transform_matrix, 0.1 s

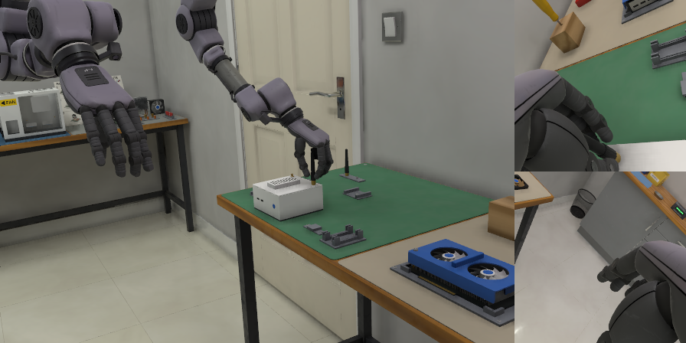R 400 -300 303, 0 0 -100, 100 0 0, 96, tips 15 -12 123, 26 105 124, 5 106 125, -16 106 122, -40 102 103. L 195 332 101, -1 0 -100, -96 -27 1, 16, tips 14 -31 124, 22 -62 125, 5 -63 125, -11 -40 66, -27 -38 59. Base. Camera 1097 -656 475, -72 64 -26, 68 73 -7
right matrix: -0.001 1.000 0.001 0.400 1.000 0.001 0.001 -0.300 0.001 0.001 -1.000 0.303; gripper: 0.096; thumb: 0.015 -0.012 0.123; index: 0.026 0.105 0.124; middle: 0.005 0.106 0.125; ring: -0.016 0.106 0.122; little: -0.040 0.102 0.103
left matrix: 0.274 -0.962 -0.005 0.195 -0.962 -0.274 -0.003 0.332 0.001 0.006 -1.000 0.101; gripper: 0.016; thumb: 0.014 -0.031 0.124; index: 0.022 -0.062 0.125; middle: 0.005 -0.063 0.125; ring: -0.011 -0.040 0.066; little: -0.027 -0.038 0.059
base: 0.000 0.000 0.000

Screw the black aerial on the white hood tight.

left matrix: 0.543 -0.840 0.004 0.197 -0.840 -0.543 -0.002 0.331 0.004 -0.002 -1.000 0.101; gripper: 0.015; thumb: 0.015 -0.032 0.124; middle: 0.005 -0.062 0.125
